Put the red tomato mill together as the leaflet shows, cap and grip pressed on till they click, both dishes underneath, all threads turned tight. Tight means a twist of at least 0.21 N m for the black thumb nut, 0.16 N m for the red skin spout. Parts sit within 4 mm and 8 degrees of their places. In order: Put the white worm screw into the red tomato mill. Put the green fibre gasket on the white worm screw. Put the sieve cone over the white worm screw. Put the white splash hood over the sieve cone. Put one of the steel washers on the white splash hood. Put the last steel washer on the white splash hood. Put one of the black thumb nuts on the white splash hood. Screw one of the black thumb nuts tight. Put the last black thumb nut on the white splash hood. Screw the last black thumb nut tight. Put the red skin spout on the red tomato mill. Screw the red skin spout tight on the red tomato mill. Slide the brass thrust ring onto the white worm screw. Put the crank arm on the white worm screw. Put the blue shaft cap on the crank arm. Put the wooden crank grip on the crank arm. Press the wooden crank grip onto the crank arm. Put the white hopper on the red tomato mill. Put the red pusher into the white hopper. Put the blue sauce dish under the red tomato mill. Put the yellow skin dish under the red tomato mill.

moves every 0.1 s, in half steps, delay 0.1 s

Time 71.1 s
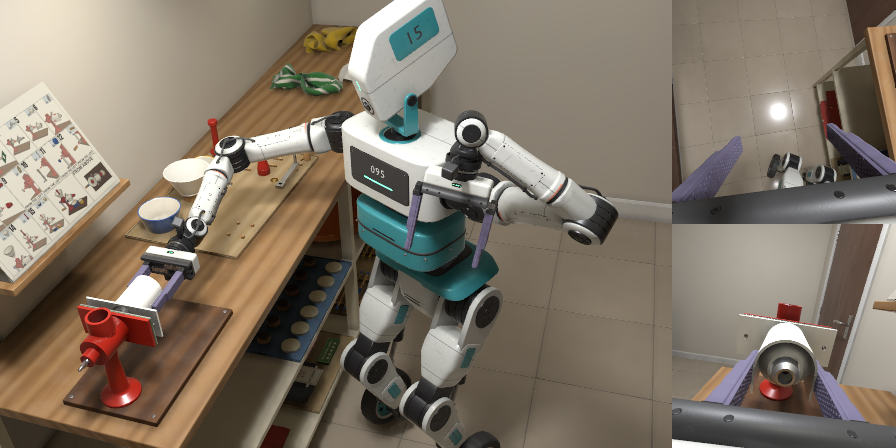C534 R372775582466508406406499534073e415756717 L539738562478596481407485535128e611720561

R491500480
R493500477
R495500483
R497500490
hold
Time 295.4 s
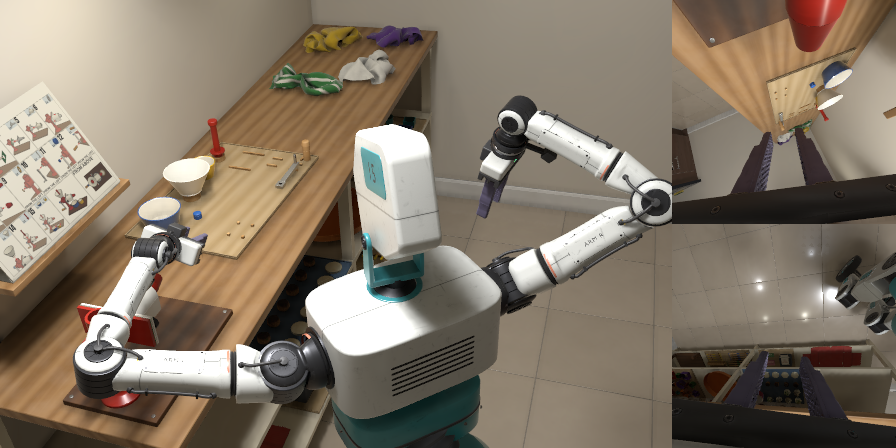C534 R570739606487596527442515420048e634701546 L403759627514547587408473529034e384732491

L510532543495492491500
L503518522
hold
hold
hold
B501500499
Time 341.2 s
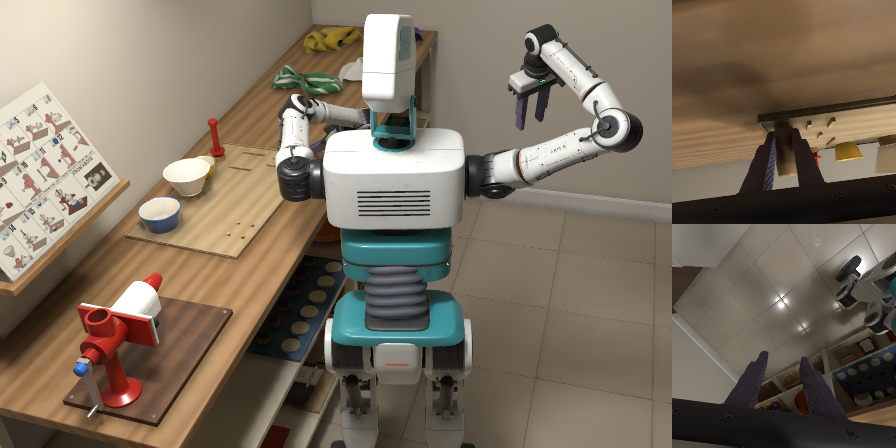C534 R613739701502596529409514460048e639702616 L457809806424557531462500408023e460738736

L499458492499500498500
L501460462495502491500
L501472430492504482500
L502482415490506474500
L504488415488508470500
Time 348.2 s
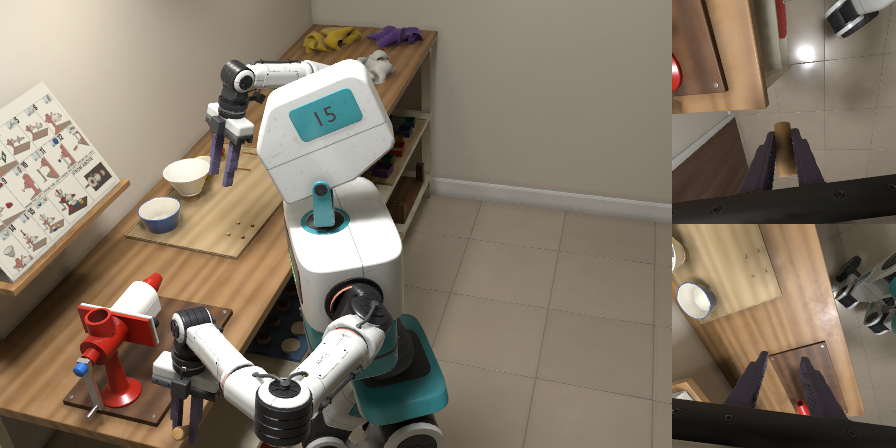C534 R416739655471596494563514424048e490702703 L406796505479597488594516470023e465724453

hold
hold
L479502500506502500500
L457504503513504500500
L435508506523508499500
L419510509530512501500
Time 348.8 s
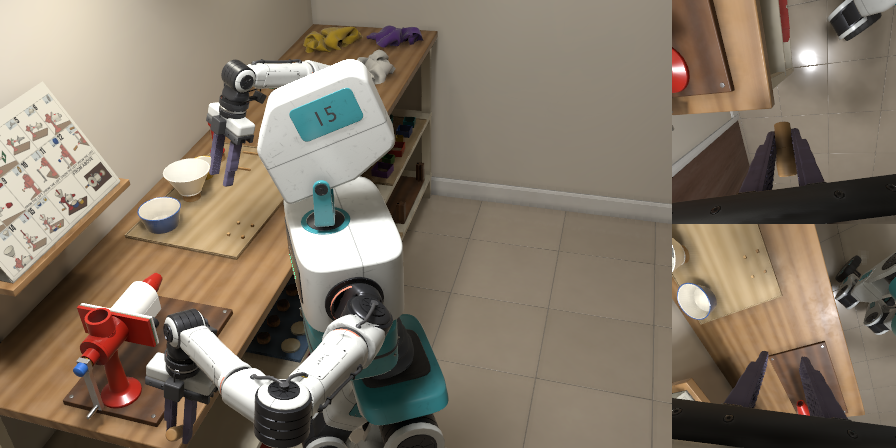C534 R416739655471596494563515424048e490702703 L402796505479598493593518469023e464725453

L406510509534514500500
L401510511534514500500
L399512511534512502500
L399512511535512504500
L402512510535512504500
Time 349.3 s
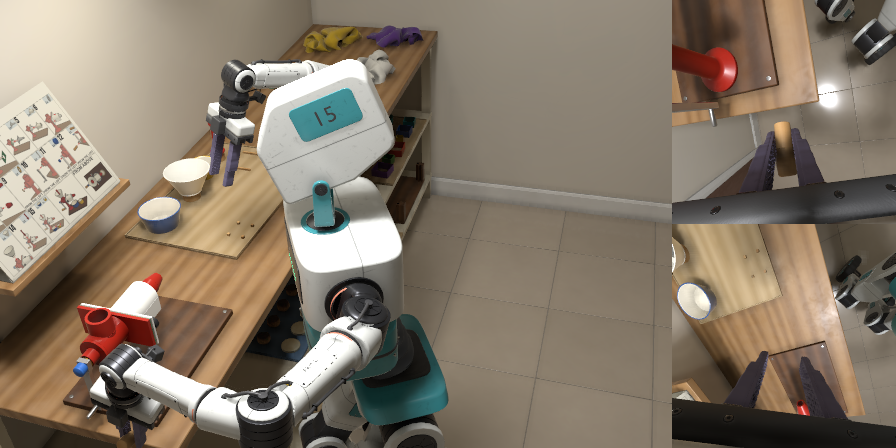C534 R416739655471596494563515424048e490702703 L377799508482595525590526465023e455733456

L409514512535510506500
L418512513536510507500
L427510515536508507500
L439512526532506507500
L453512536525504507500
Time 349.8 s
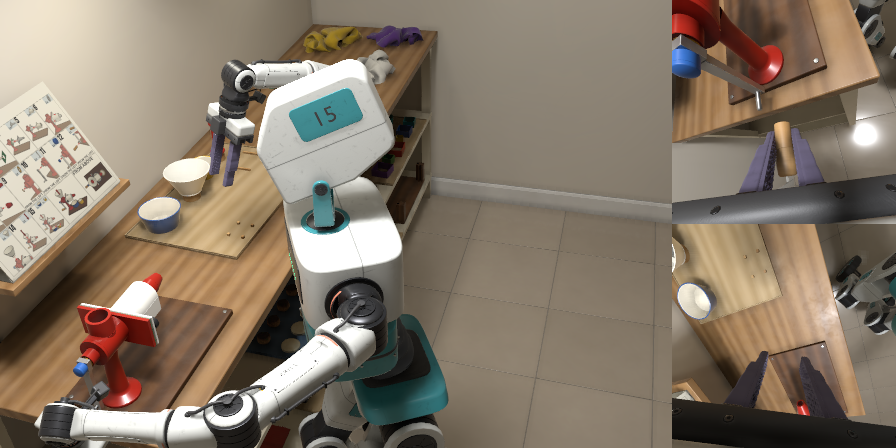C534 R416739655471596494563515424048e490702703 L353802511483580557585542467023e440745468

L480506542514502506500
L504500541505500503500
L510498526
L506500511
hold
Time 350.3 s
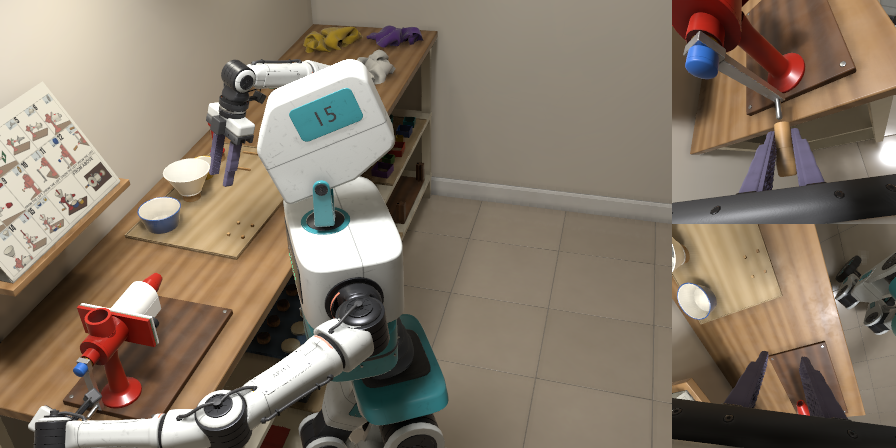C534 R416739655471596494563515424048e490702703 L348804520481572567583548471023e436750473

hold
hold
L497500505
L496500508500502500500
L499500509
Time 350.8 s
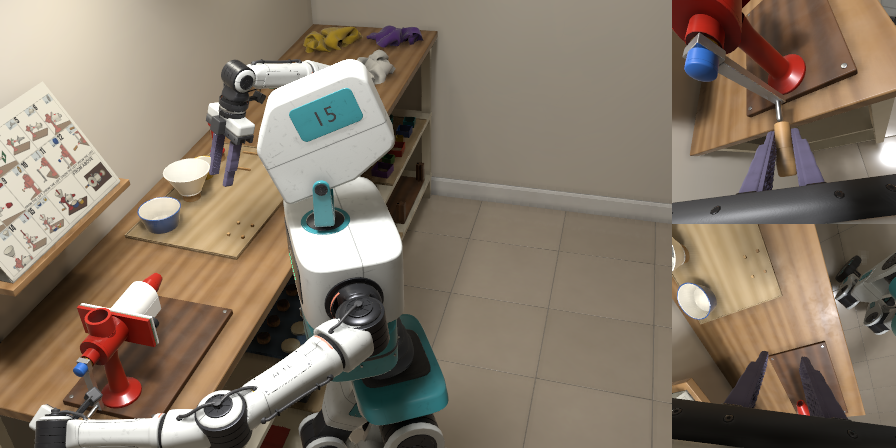C534 R416739655471596494563515424048e490702703 L348804521482572567583548471023e436751473

L501498510
L502500508
L504500507
hold
L501500502
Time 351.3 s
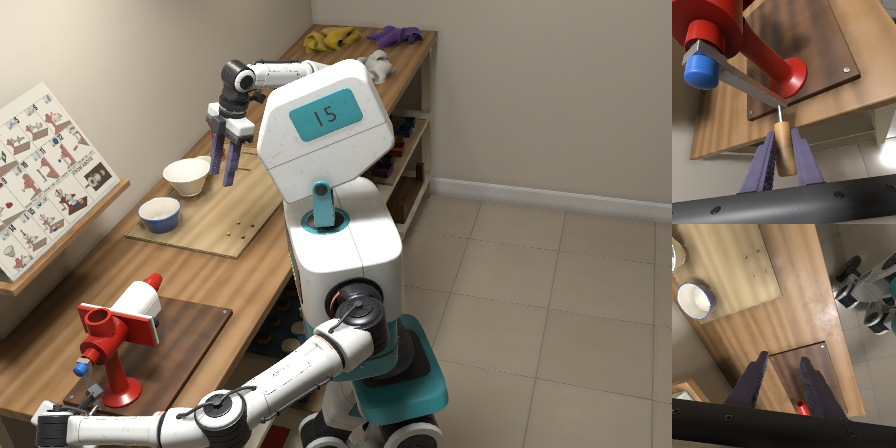C534 R416739655471596494563514424048e490702703 L349804524482572567582548470023e436751474

hold
hold
L504500513
L510500526
L510500526
L509498520
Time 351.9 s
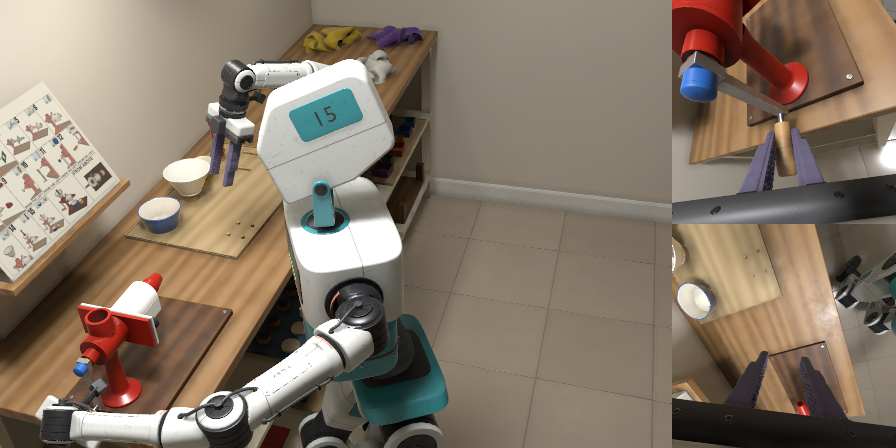C534 R416739655471596494563514424048e490702703 L350804527482572567582548470023e436751473

L504500511502500499500e503490497
L501500504e500494500
hold
hold
L500500500500500500515
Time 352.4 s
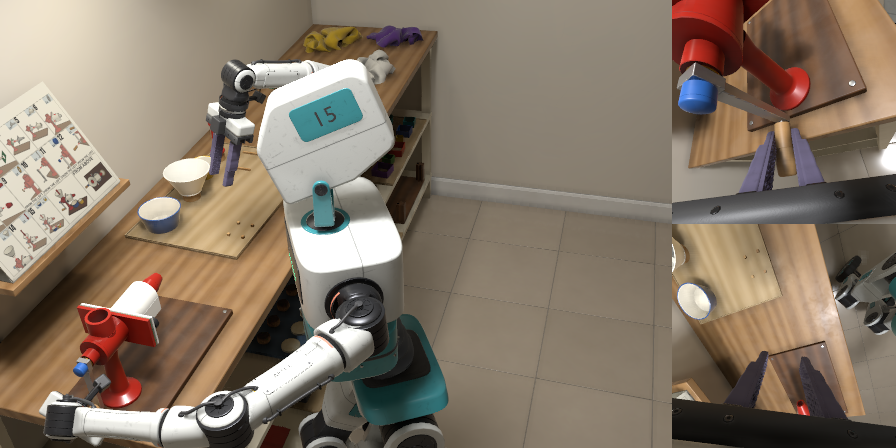C534 R416739655471596494563515424048e490702703 L351804529482571568583548471023e437750472

hold
hold
hold
hold
hold
L503484484
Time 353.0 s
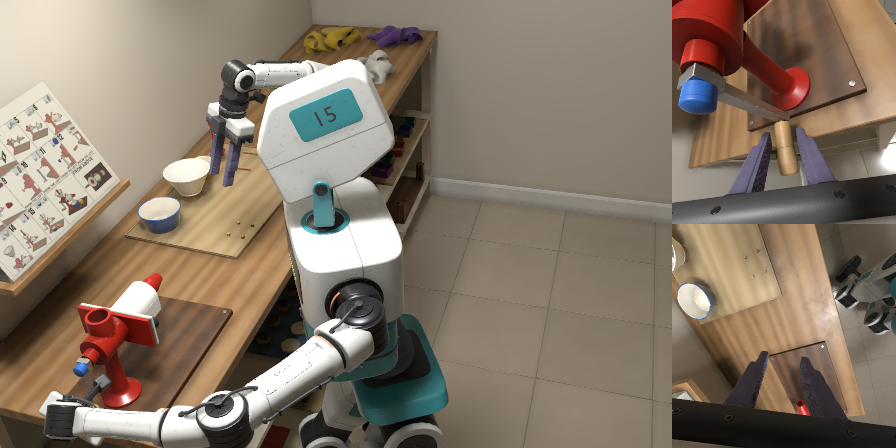C534 R416739655471596494563514424048e490702703 L351804529482571568583548471038e437750472

L509468468498500501540
L511464463494504508540
L512474467490510516540
L511484475488514521528
L509494482484516524500
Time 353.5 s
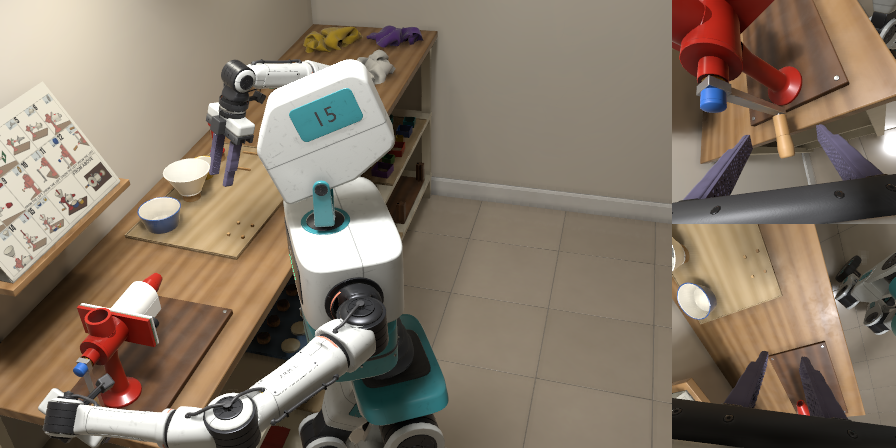C534 R416739655471596494563514424048e490702703 L353797522479574565577553464106e441746467

L510498486481518527500
L508498487481518527500
L508496487483518526500
L511498488483518526500
L512498490481518527500
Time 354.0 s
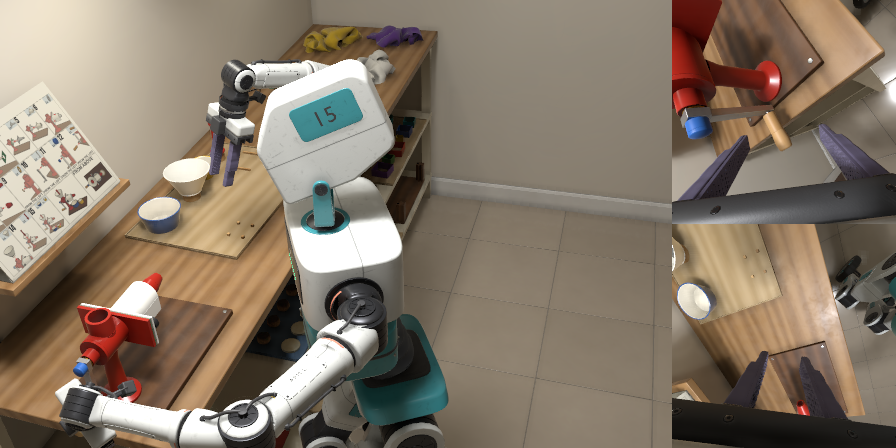C534 R416739655471596494563514424048e490702703 L356796518470577556554562443106e448744461

L512496490481518525500
L512494492481518525500
L513494494481520525500
L513494496483520524500
L514494498483518524500
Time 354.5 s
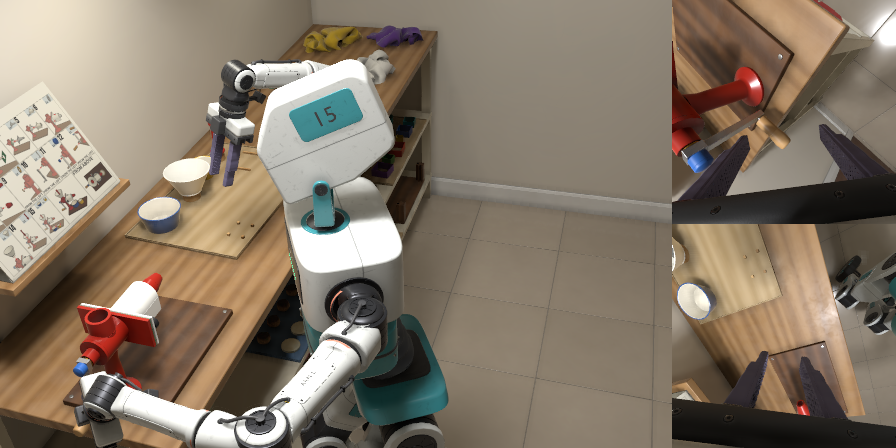C534 R416739655471596494563514424048e490702703 L359795516460579547527559424106e455743455

L513494502481518525500
L513494507479518526500
L509494510478518524500
L506494511480518523500
L504496513478518522500
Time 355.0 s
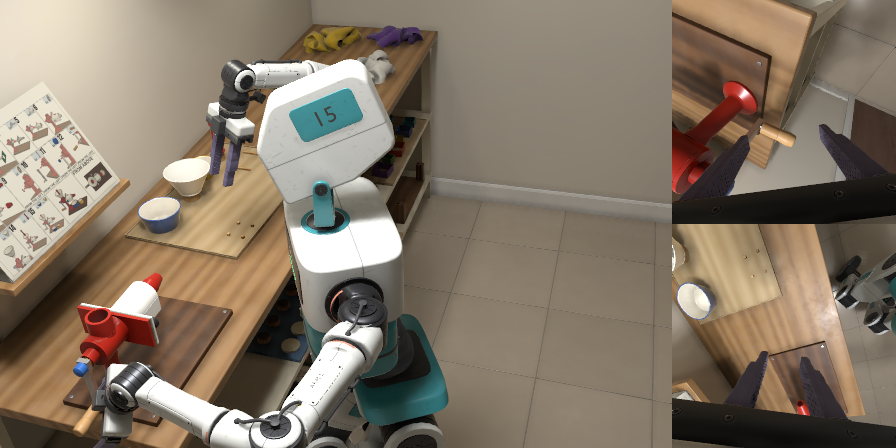C534 R416739655471596494563514424048e490702703 L362793517449576540500546411106e461742452

L503496516478518522500
L499496517476518522500e500490500
L499498515476516522500e495492504
L497498518475514521500e491496505
L495502516473514521500e486496509
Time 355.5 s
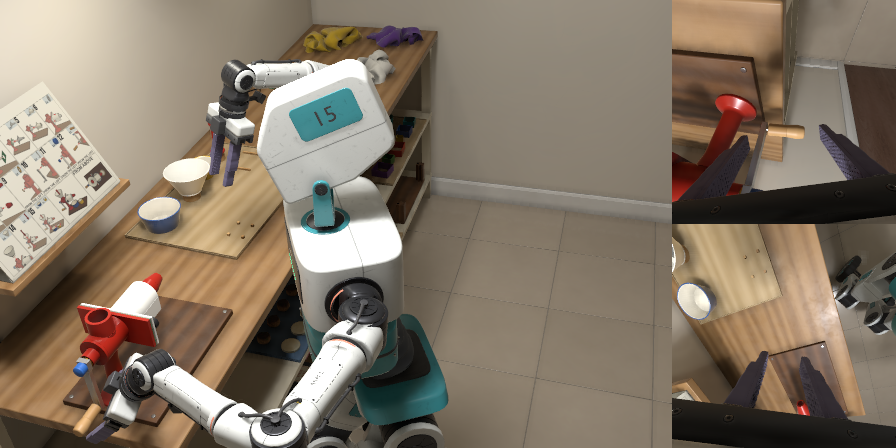C534 R416739655471596494563515424048e490702703 L363792521439573532477522405106e462740452

L493504517473514519500
L489506518476512516500
L478516517484506509500
L473526513
L481520506
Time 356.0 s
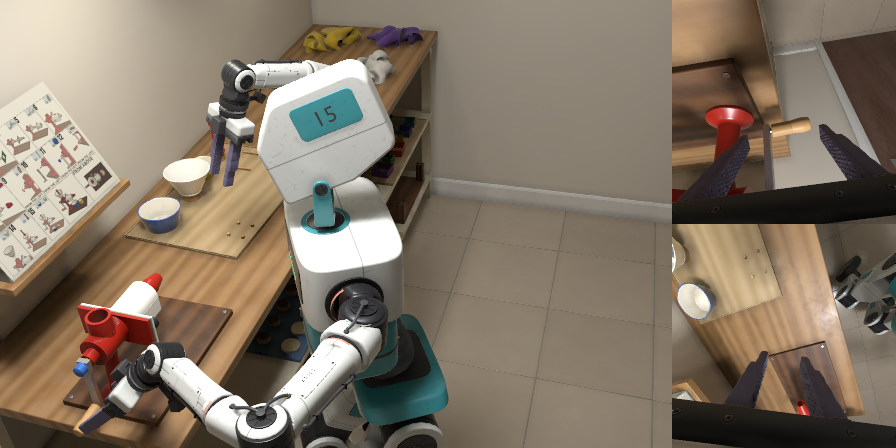C534 R416739655471596494563515424048e490702703 L359795526432570523466499406106e456740455

hold
hold
hold
L490510503
L480520504
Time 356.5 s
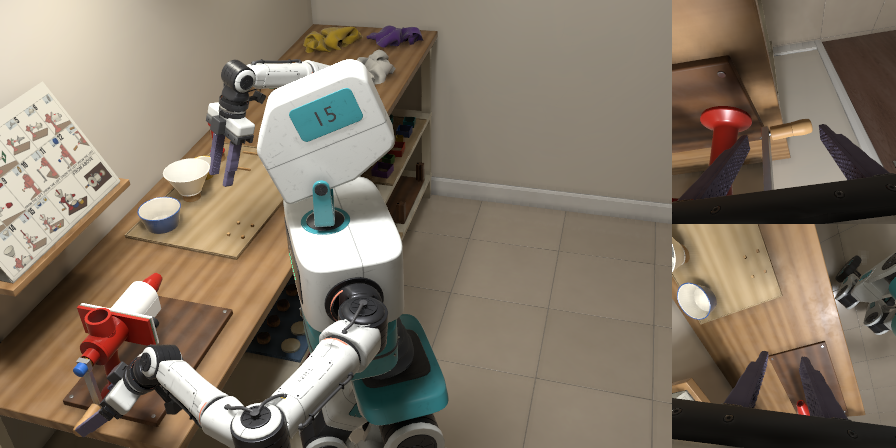C534 R416739655471596494563515424048e490702703 L357796526432570523466499406106e454741456

L477524507
L477522507
L481520506
L485518505501500502460
L489512504501500502460
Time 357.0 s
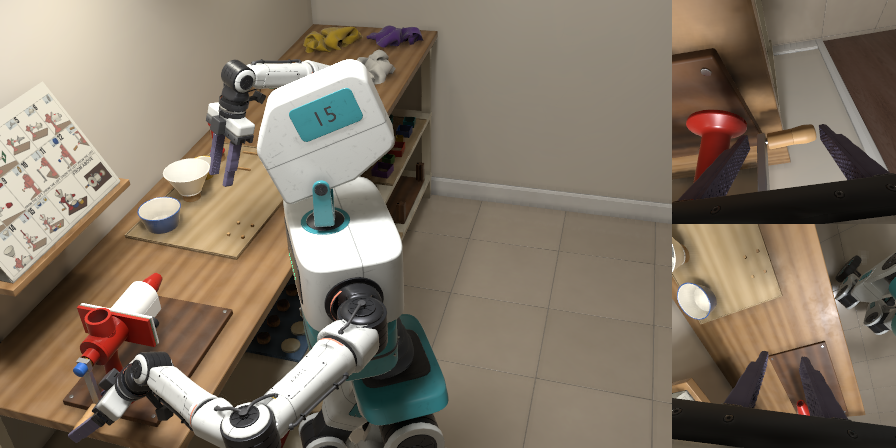C534 R416739655471596494563515424048e490702703 L351803528432570523466499406106e449744459

L494504502500500500460
L498500501
L500500500500500500460
L500500500500500500460
L500500500500500500460
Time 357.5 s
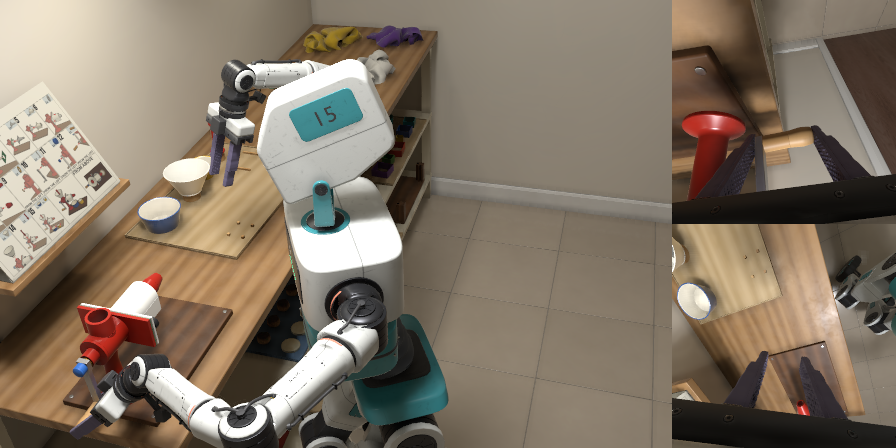C534 R416739655471596494563514424048e490702703 L350804529432569523466499406082e448745460

L500500500500500500460
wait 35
L500500500500500500520
hold
hold
hold
hold
hold
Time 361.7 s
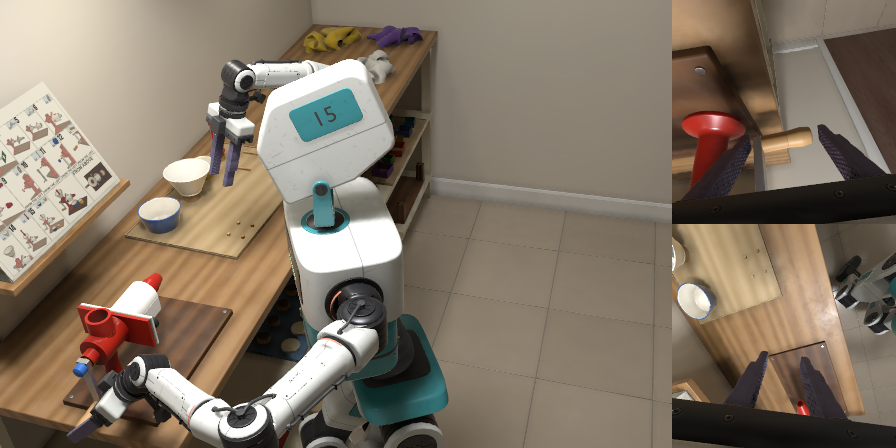C534 R416739655471596494563514424048e490702703 L350804529432570523466499406102e448745460

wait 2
L515486493
L530470488e524480482
L543454484e538470473
L553448481
L562446472498500494500
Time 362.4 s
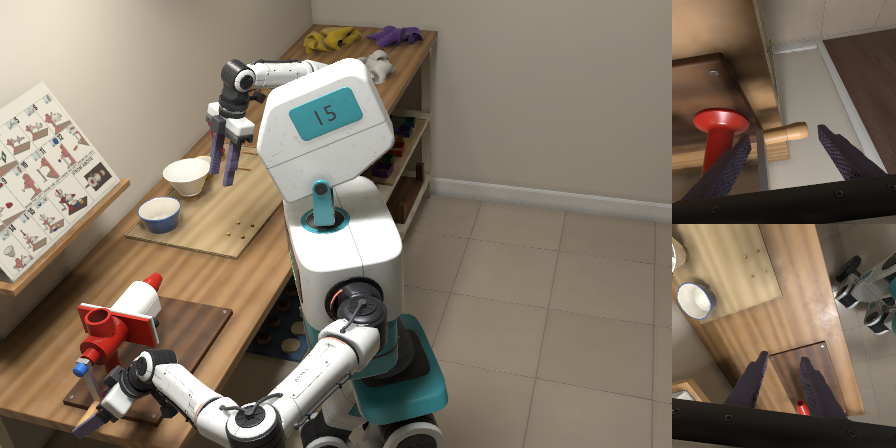C534 R416739655471596494563514424048e490702703 L356798526432569524466499406102e453741457

L571442465495500491500
L577448459493500490500
L580454456493500490500
L582458453494500489500
L583460451494500487500
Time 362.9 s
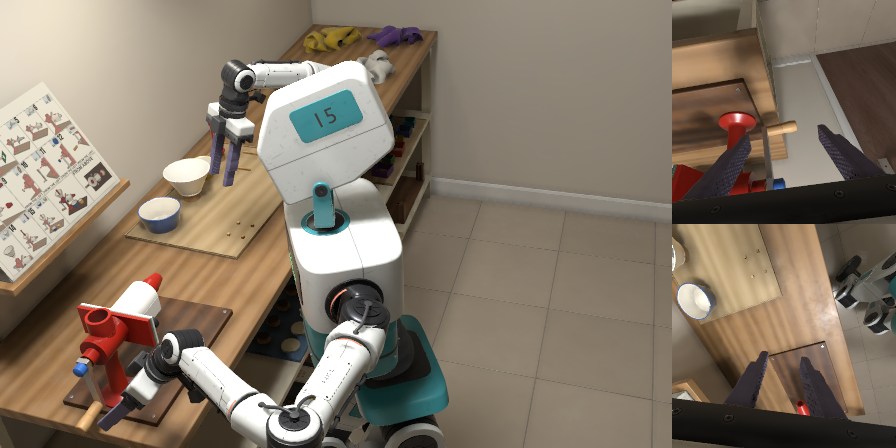C534 R416739655471596494563514424048e490702702 L375783517436574520467497406102e470736448

L584458452494500487500
L582458455494500489500e571496486
L582458455494500489500e570500488
L583456457494500489500
L583454457494500487500
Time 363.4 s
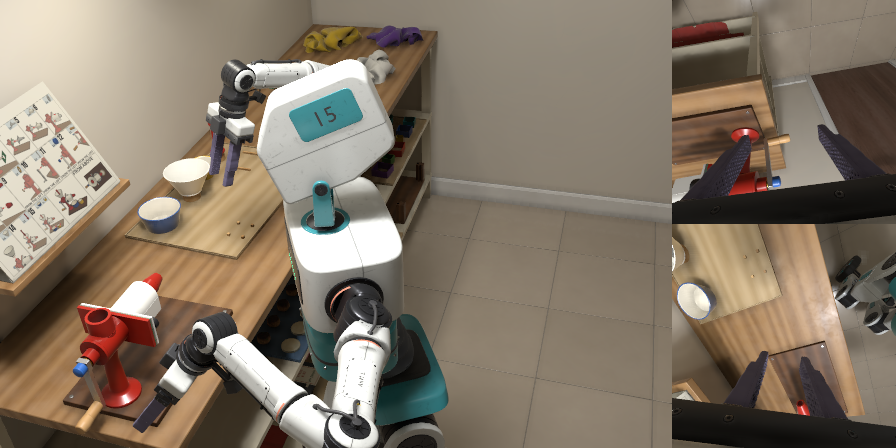C534 R416739655471596494563514424048e490702703 L398771504443580516467495406102e490735444

L583450459493500485500
L582446459491500484500
L580444460488498483500
L578440463488496481500
L573440466488496481500
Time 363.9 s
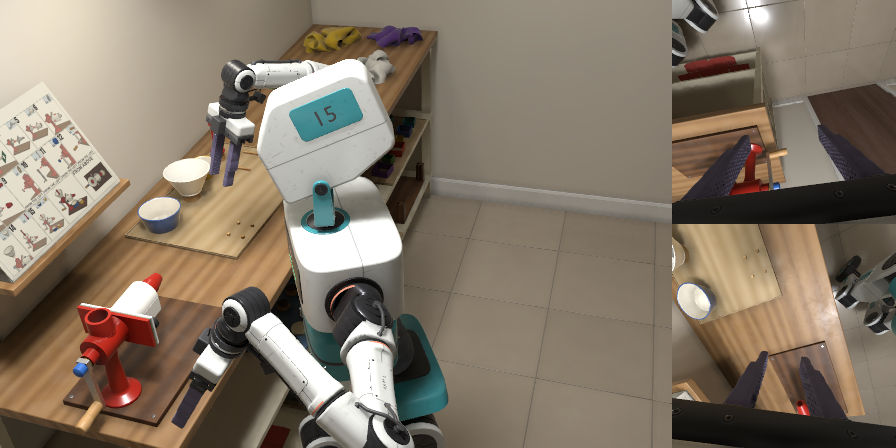C534 R416739655471596494563514424048e490702703 L420758493453588509467492406102e501736443

L553454475489498485500
L532468483492498488500
L524474488493498490500
L524476490493498490500e489476504
L524476490493498492500e504468507
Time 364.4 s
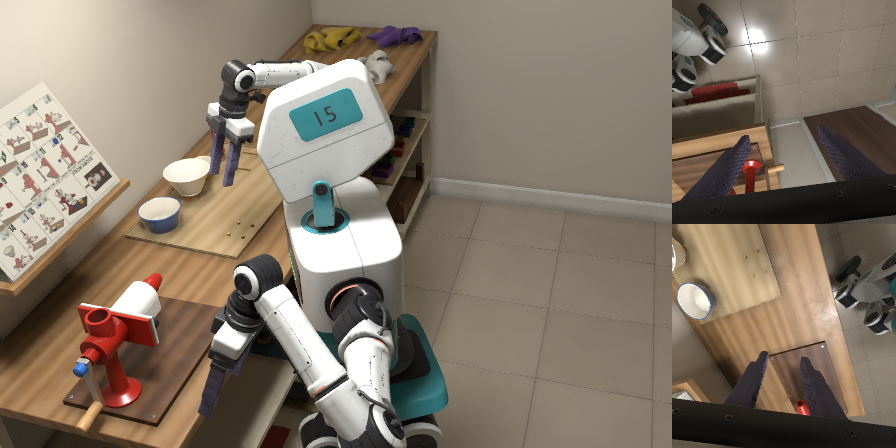C534 R416739655471596494563515424048e490702703 L434746487464593501468488406102e498731444

L522474491493498492500e515462508
L522472491494500494500e525458511
L520474491496500495500e529464512
L511486494e517480507
L503496497
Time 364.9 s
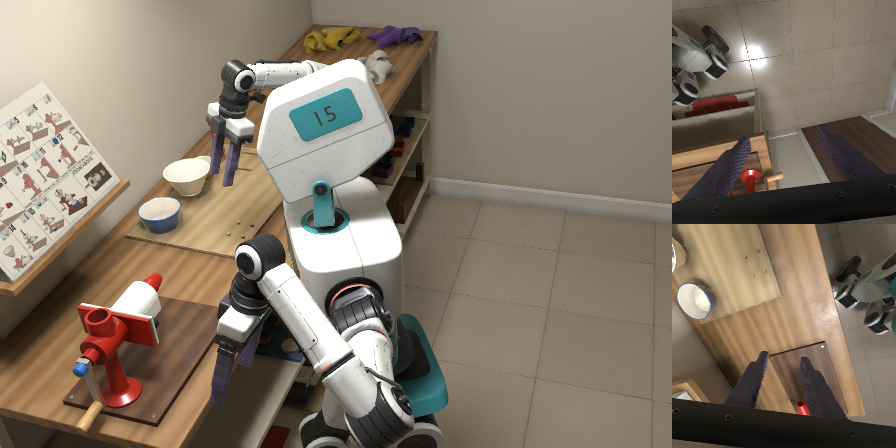C534 R416739655471596494563514424048e490702703 L440739484470595495468485406102e502722446

hold
hold
R495508518500500500478
R488514542502498499500
R481524565504490501500
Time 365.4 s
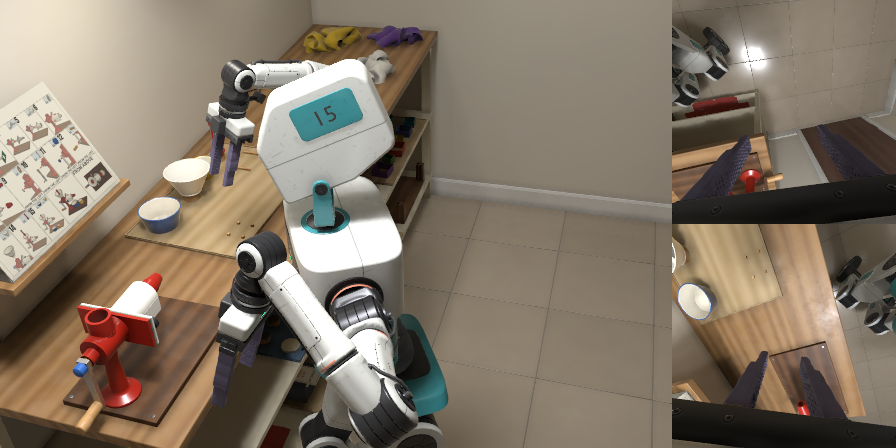C534 R416739656471596494563515424048e490703704 L440739484470595495468485406102e503721447

R478530583507482502500
R475534592509478501500e493564530
R473536595511476501500e502552520
R476536596513474502500
R476536598514474504500
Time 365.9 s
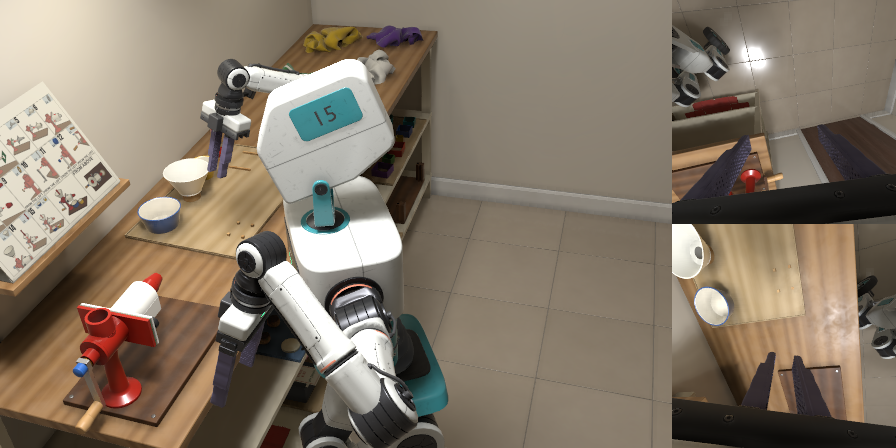C534 R409748678471595494575519436026e487719712 L440739484470595495468485406102e503721447

R476534598512474505500
R478534597510474505500
R481534598511474507500
R482532600513474507500
R483532600513474507500
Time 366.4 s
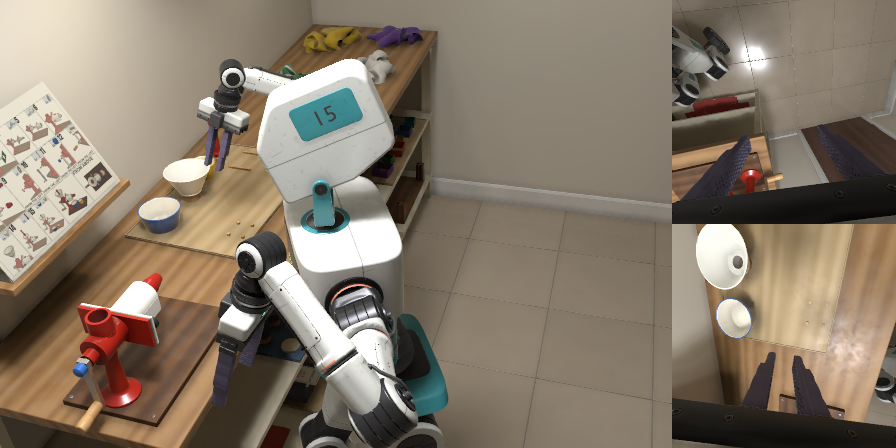C534 R403757704468595494587527459026e491727713 L440739484470595495468485406102e503721447

R483532600511472507500
R486530601511474509500
R488530600511474509500
R488530602512474511500
R488530602512474511500
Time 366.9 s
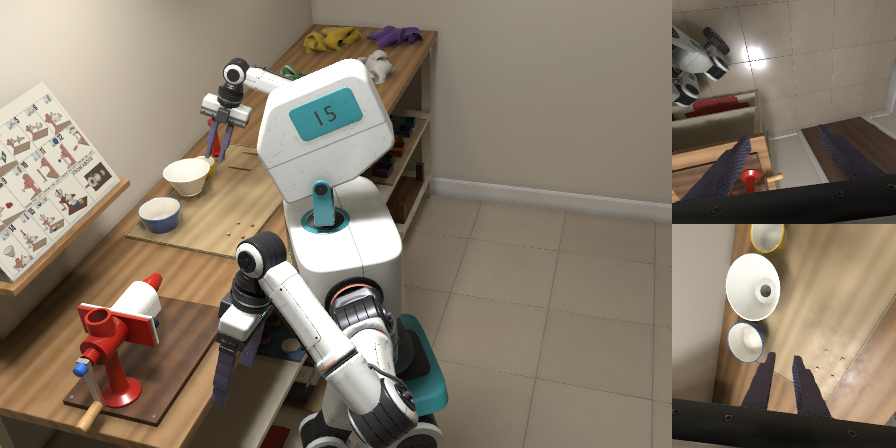C534 R398766731463593494592536485026e490731714 L440739484470595495468485406102e503721447

R490532600514474510500
R489536596514476510500
R484546581511484509500
R479554559508492506500
R477552533505496503500
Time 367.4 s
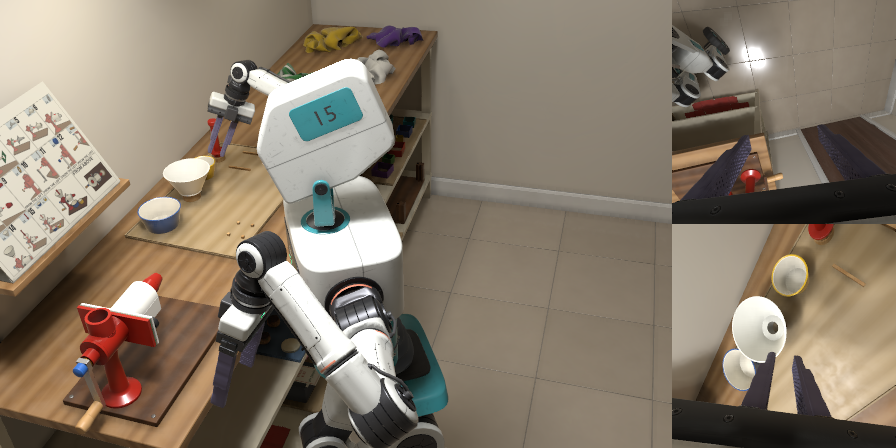C534 R395776756456590493589544509026e481736716 L440739484470595495468485406102e503721447

R480542510
R488522502
R496506499
hold
hold
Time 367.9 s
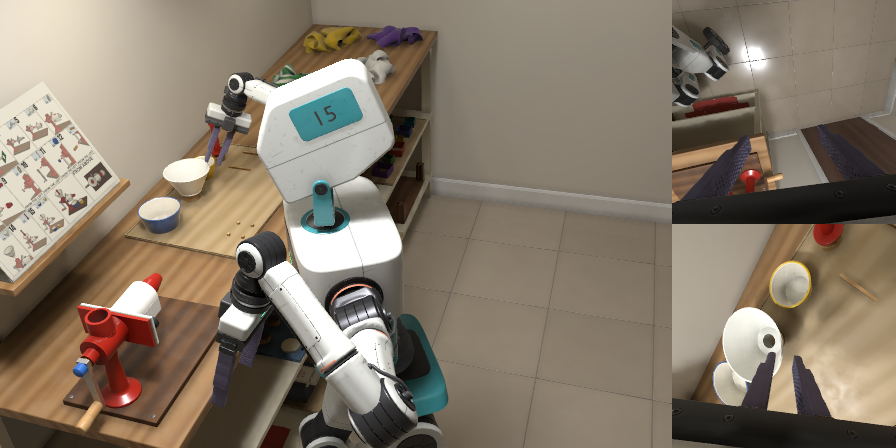C534 R391785760455589494588545512026e478737717 L440739484470595495468485406102e503721447

hold
hold
hold
R501500502
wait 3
R493510498499500503500
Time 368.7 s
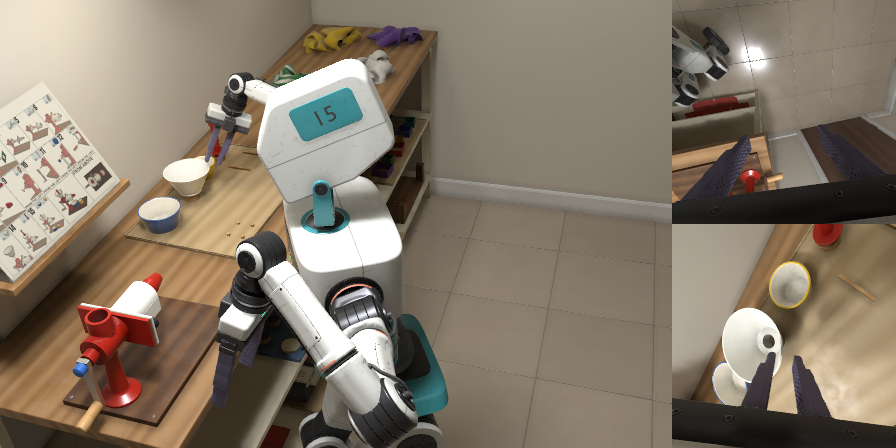C534 R391785760455589494589545512026e478737717 L440739484470595495468485406102e503721447

R484520497
R478530497
R478536497
R482534497
R487526498
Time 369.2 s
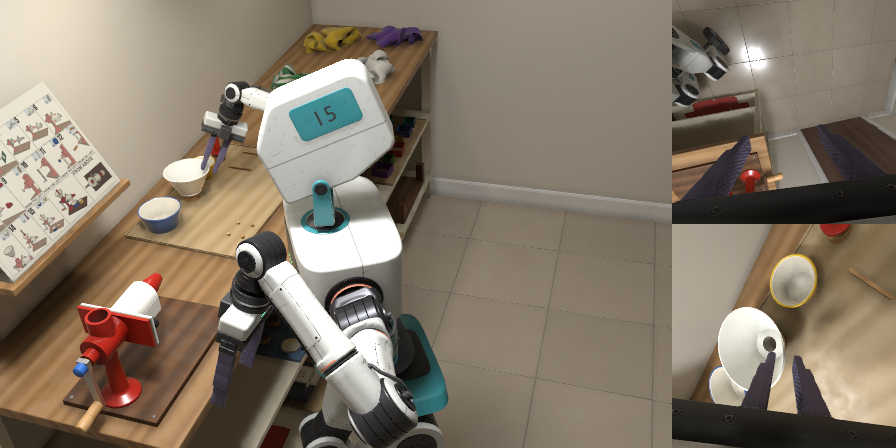C534 R386792759454589493588546512026e476739717 L440739484470595495468485406102e503721447

R491514499
hold
hold
R503500501500500500474
hold
R500500500
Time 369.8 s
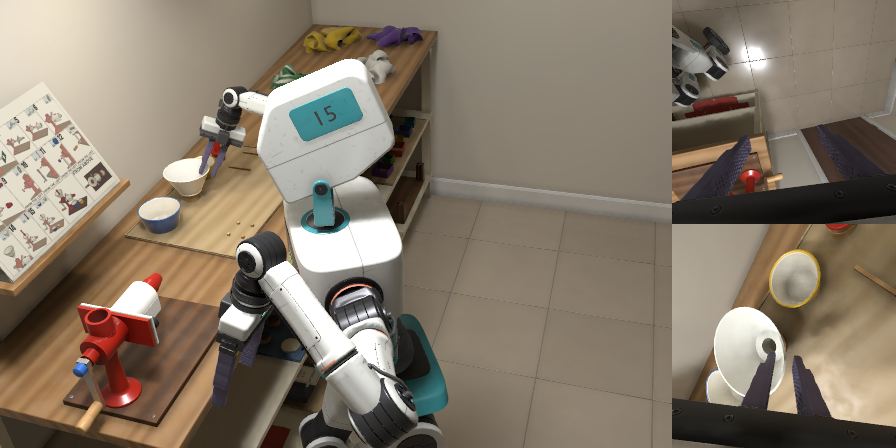C534 R385795759454589494588546512026e474739717 L440739484470595495468485406102e503721447

hold
hold
hold
hold
hold
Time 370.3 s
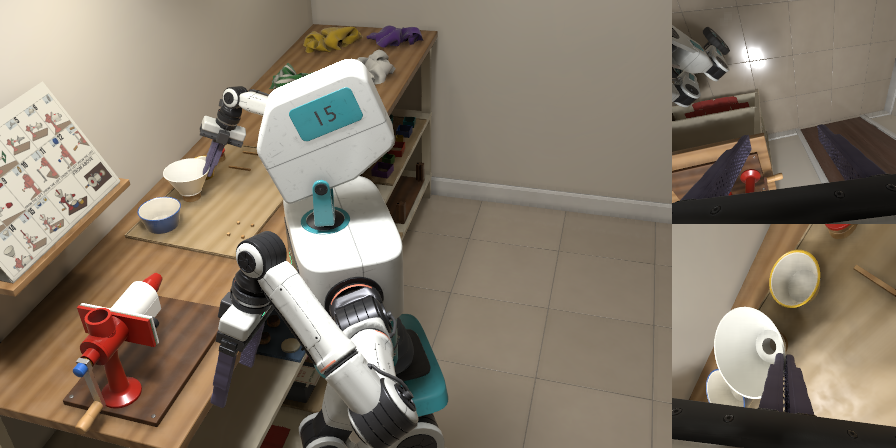C534 R385795759454589494588546512003e474739717 L440739484470595495468485406102e503721447

R500478500
R501452497
R503432484
R507422464
R515428436500496500500
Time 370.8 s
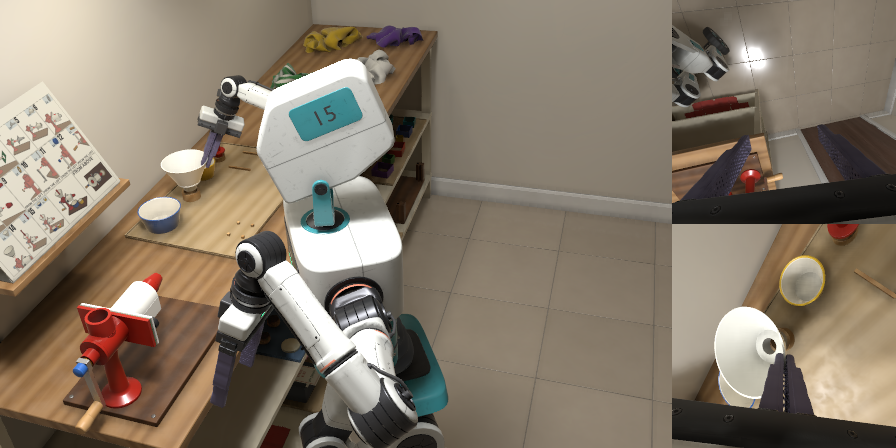C534 R385784757455589494588546512003e474738717 L440739484470595495468485406102e503721447

R519442414500492500500
R518452404497488499500
R518456400497486497500
R517462396497484497500
R515466395497484499500
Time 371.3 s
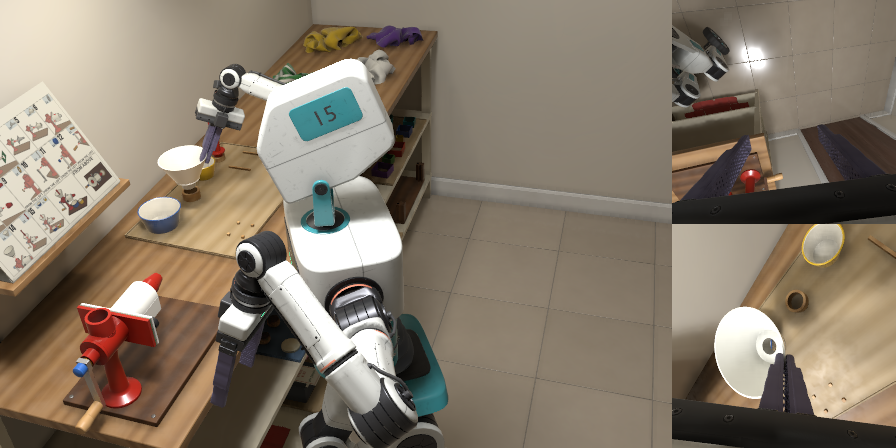C534 R390769733457590491588544520003e485735716 L440739484470595495468485406102e503721447

R513466395499484498500
R510466394499484496500
R508468393499486496500
R508470393499486496500
R506470393499484496500e460512506
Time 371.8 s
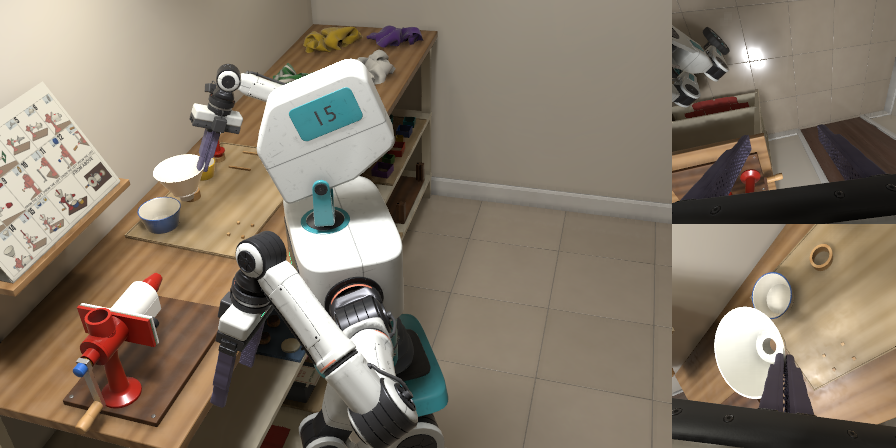C534 R394760704461591486585541532003e487734715 L440739484470595495468485406102e503721447

R502468392499484498500
R498468394499484498500
R498470394499486496500
R495470392499486496500
R493470397499486498500
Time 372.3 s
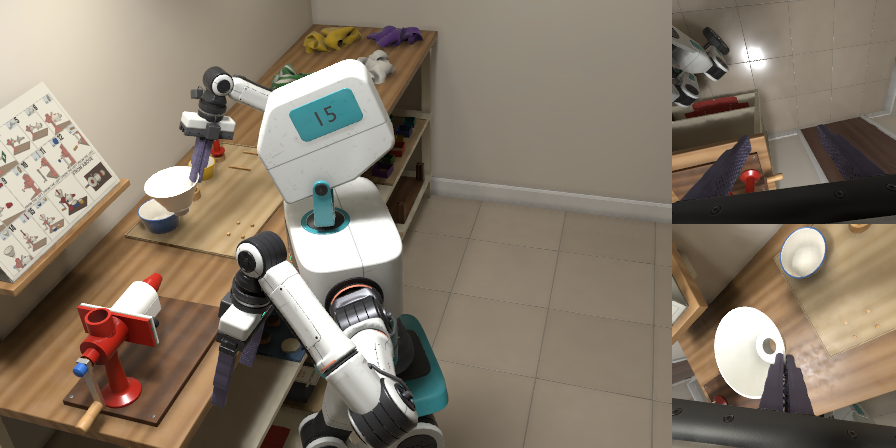C534 R395752675466592482582538543003e470737716 L440738484470595495468485406102e503721447

R493476418497488499500e400514475 Le498500501
R494482443497492499500e448492481
R496484455500494500500e464482484
R496488455500492500500e468482485
R492484442498490501500e457480478
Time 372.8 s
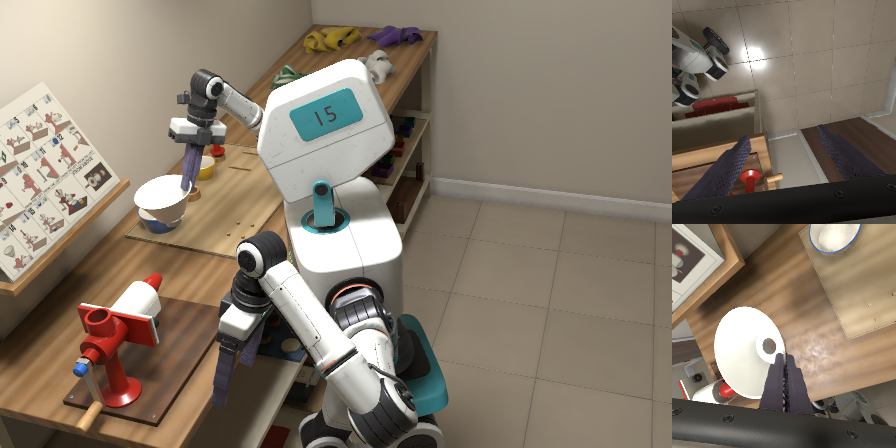C534 R393746657469593480578537551003e446739711 L440738484470595495468485406102e503721447

R487476418497490499500e444466468
R485470400497488499500e436454457
R481468395498486501500e443444453
R480470397499486503500e453442452
R478470398497486503500e458442448
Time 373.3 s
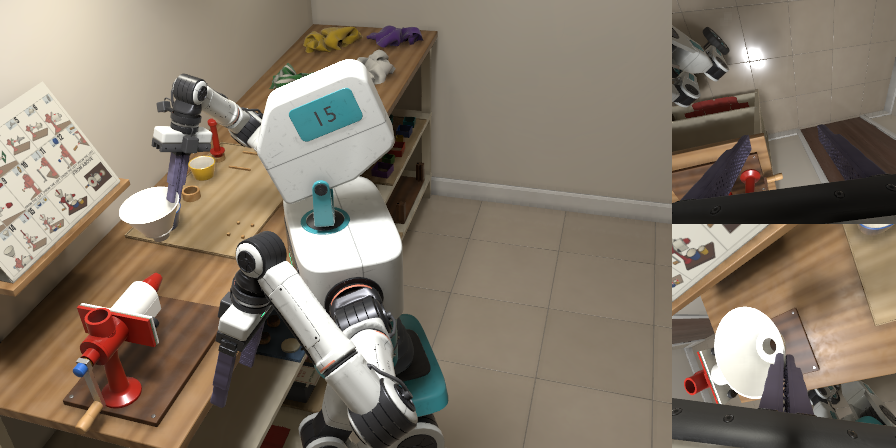C534 R389739632472593476572536559003e431729701 L440739484470595495468485406102e503721447

R476470397496486501500e456450441
R474470397496486501500e454458435
R472472398495486504500e457464430
R469474396494486506500
R467476397494486506500
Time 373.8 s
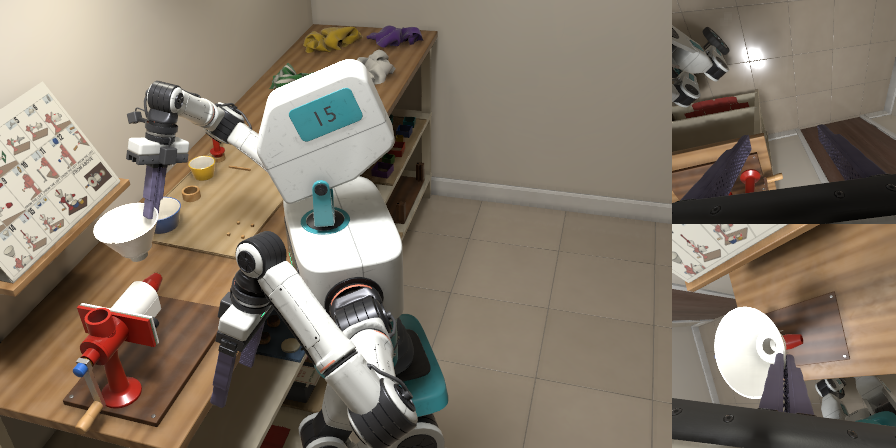C534 R382731604475592471563539567003e418715683 L440739484470595495468485406102e503721447

R467478397494486506500
R467480397494486506500
R465484398494488508500e478482425
R465496402494492508500e482488430
R469518415495494506500e484500442
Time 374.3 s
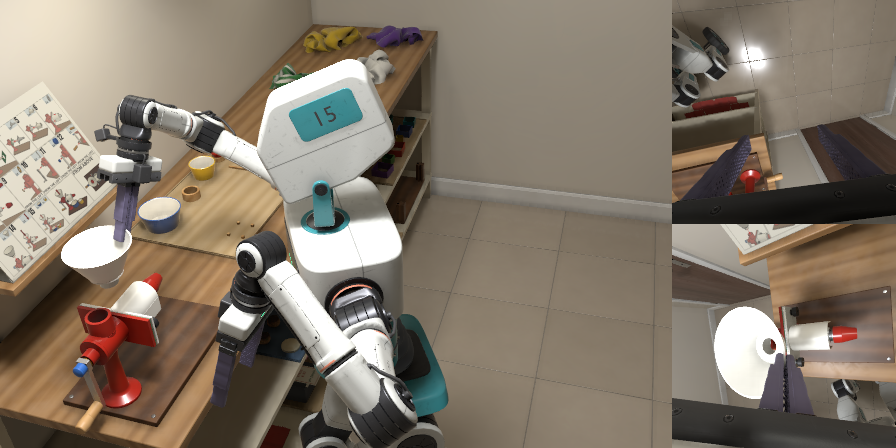C534 R373726576474590464553545573003e409709661 L440738484470595495468485406102e503721447

R477534440
R487540473
R496534495
R499520503
R501508502
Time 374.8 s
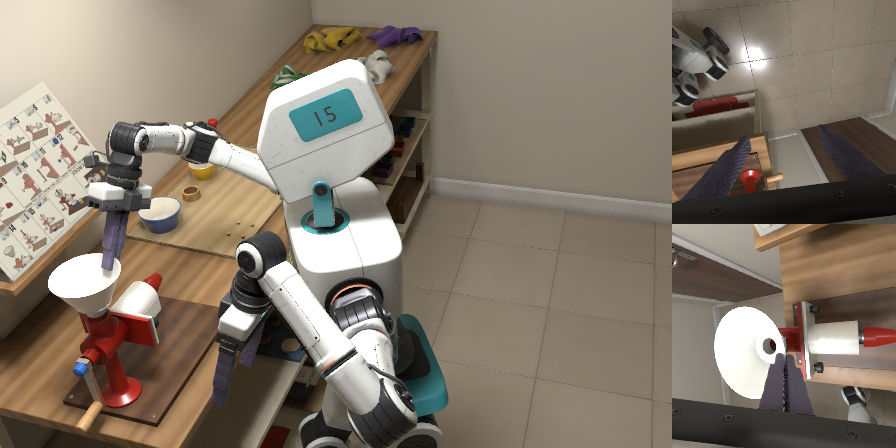C534 R369735565474589462550547573003e406712653 L440738484470595495468485406102e503721447

hold
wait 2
R500500500
R500502500499500503500
R500506500
R500510500
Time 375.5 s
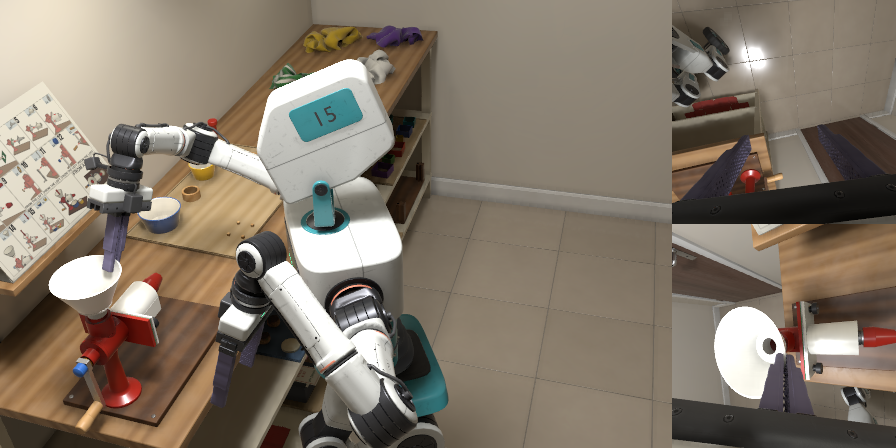C534 R369736565473588462550547573003e406713654 L440739484470595495468485406102e503721447

R498512501
R498510501
R500506500
hold
hold
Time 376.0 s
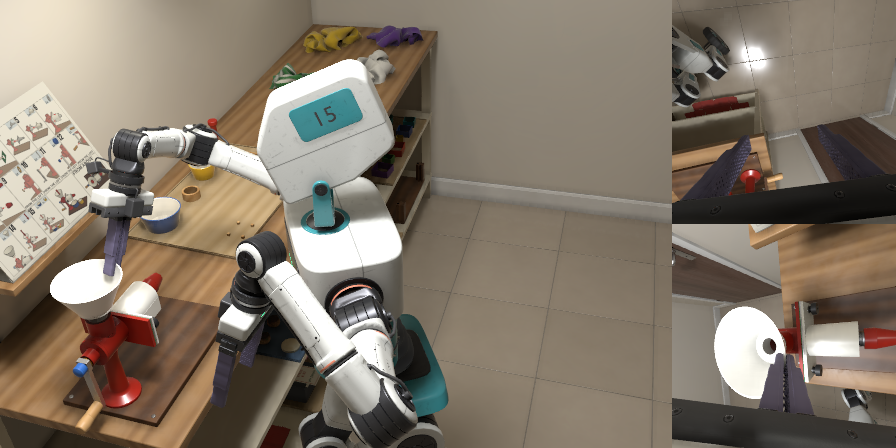C534 R369738565473588461550547573003e405714655 L440739484470595495468485406102e503721447

hold
R500510500
R500522500
R500526500
R500520500
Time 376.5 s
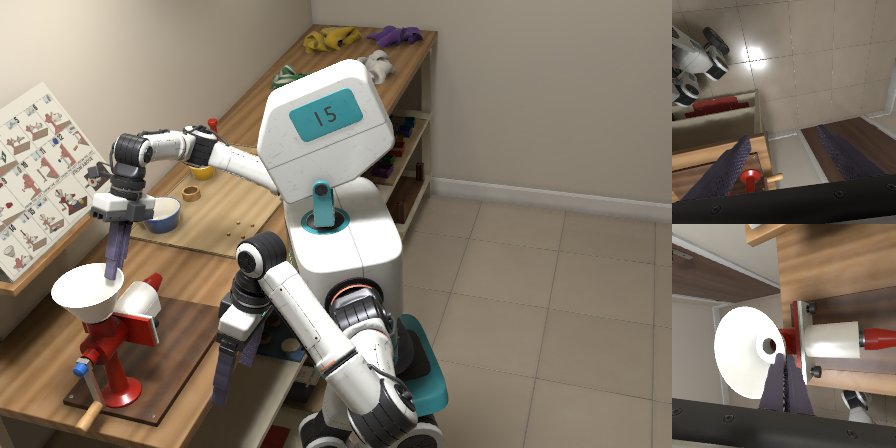C534 R369741565473588461550547573003e405716656 L440739484470595495468485406102e503721447

hold
R500502500
hold
R500500500
R500500500500500500519
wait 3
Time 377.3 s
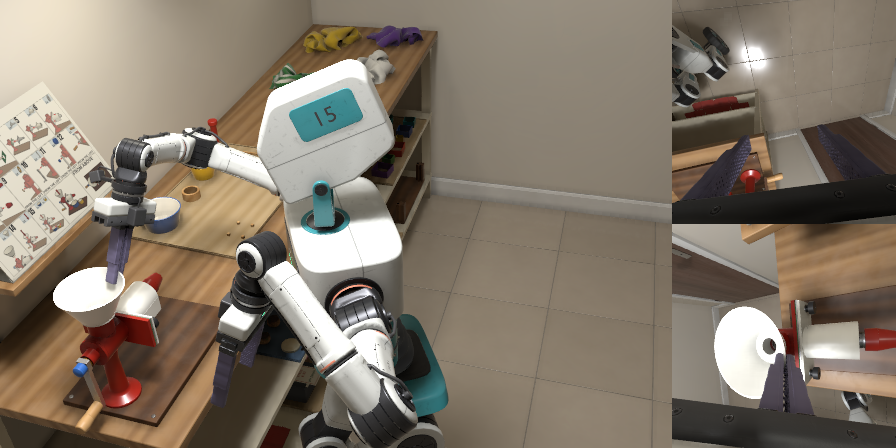C534 R369743565473588461550547572004e405717656 L440739484470595495468485406102e503721447

hold
hold
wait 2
R507480508
R513458521500500500520
R518446538e517472522
